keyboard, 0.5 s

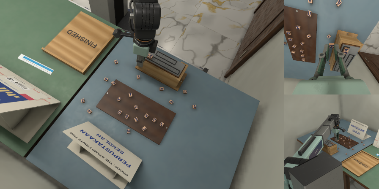R 40 623 394, 0 100 0, 27 1 96, 15. Camera 743, 7 92 37, 100 -7 0

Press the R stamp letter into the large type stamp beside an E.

> d41 f3 w18 e10 x15
